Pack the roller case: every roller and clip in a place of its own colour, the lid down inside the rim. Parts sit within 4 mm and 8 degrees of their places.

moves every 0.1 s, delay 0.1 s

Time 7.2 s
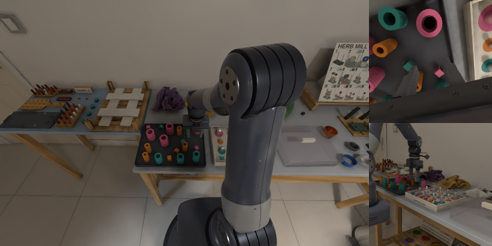C551 R514649356500600500600500500048e530533296 E500550

R500495500500500501500
R500502500
R501501499
hold
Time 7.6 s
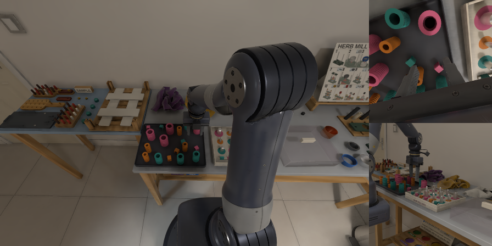C551 R514648356500600500600500500048e530532295 E500550

hold
R498500507500498500500
R495500516500495500500
R490500527500490500500
R487500536501486500500
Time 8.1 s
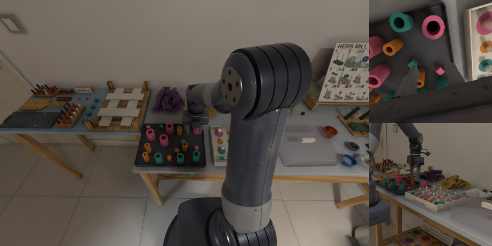C551 R512648361500600499600500505048e528535300 E500550

R486500538501484500500
R487500535500485500500
R490499527500490500500
R494499516500495500500
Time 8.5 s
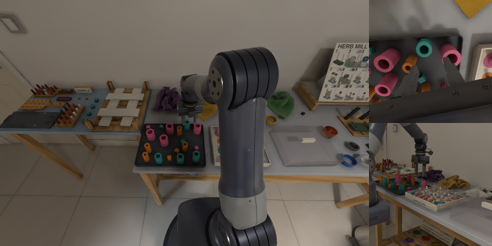C551 R506648376500600500596500527048e525541310 E500550

R498499507
hold
R501499499501500500500
hold
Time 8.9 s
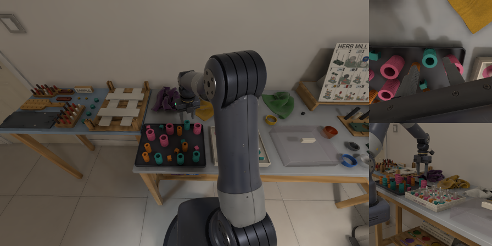C551 R505648379500600500596500530048e524542311 E500550

hold
R501506500
R500514499
R500521499
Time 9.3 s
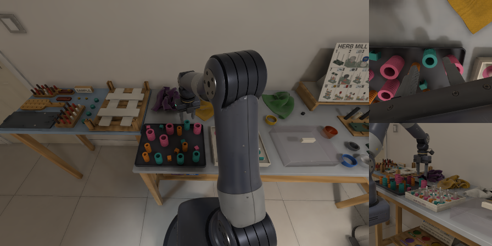C551 R505650380500600500595500530048e524543313 E500550

R500523499
R501518499
R501511499500500500478
R500504499
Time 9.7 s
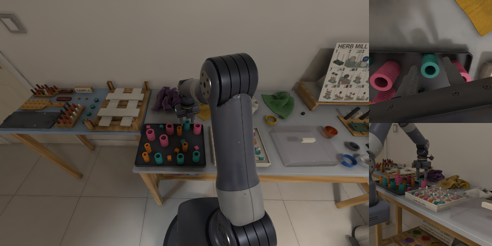C551 R505658379500600500596500530048e523546316 E500550

R500501500
hold
R501500499
hold
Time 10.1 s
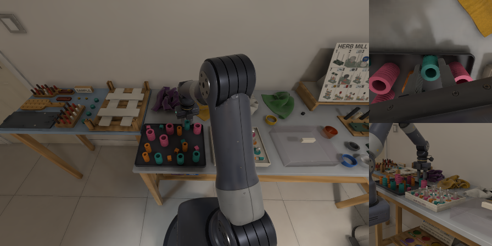C551 R505659379500600500595500530031e522547316 E500550

R501500499500500500495
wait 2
R501490499
R501479499
R501463500
R504453499500499501500
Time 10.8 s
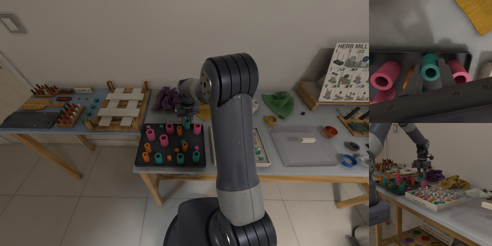C551 R505653379500600500595500530030e524543312 E500550

R516454497500496501500
R531464494500493500500
R545477492500491500500
R552489491500490500500
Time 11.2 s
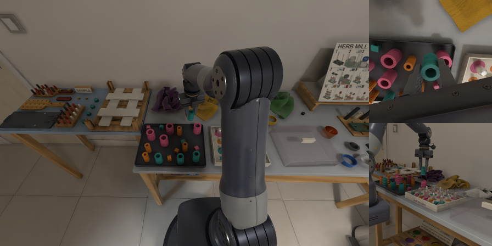C551 R514636378500600500593500537030e531537304 E500550

R556496491500489500500
R557499490500489499500
R557500490500490499500
R556500491500490499500
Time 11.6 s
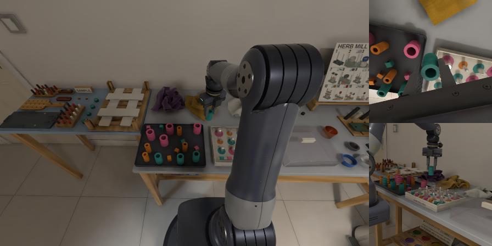C551 R537634374499600500586500551030e540534300 E500550

R555501491500490500500
R555501491500490500500
R552503491500491499500
R548505491500491499500
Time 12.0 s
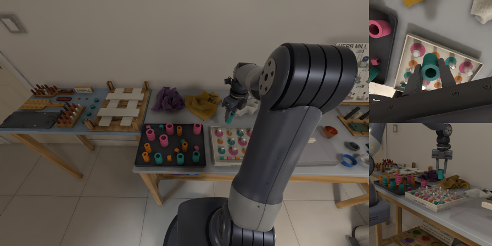C551 R561635370499600500578500563030e548534298 E500550

R535506493500494500500
R521505496
R510503499
hold
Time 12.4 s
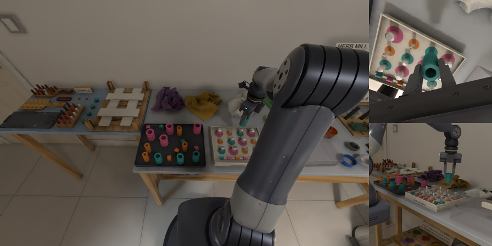C551 R575637368499600500573500568030e552535299 E500550

hold
R499499499
R499500499
R499508496
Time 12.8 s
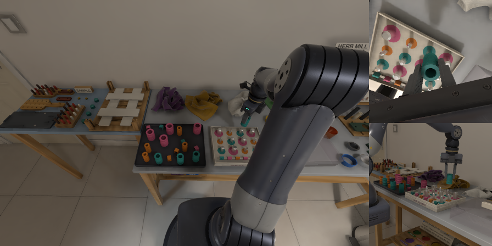C551 R575637368500600500573500568030e552535299 E500550

R499517494
R499522495
R500522498
R500521499
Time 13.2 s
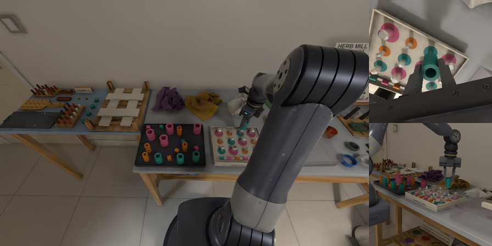C551 R574645367500600500573500568030e553536302 E500550

R500519499
R500517499
R500514499
R500507500
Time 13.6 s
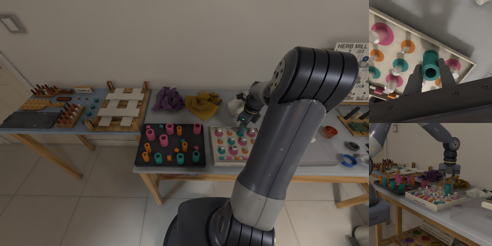C551 R574653367500600500573500568030e554539306 E500550

hold
hold
R500499499
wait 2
R500500499500500500510
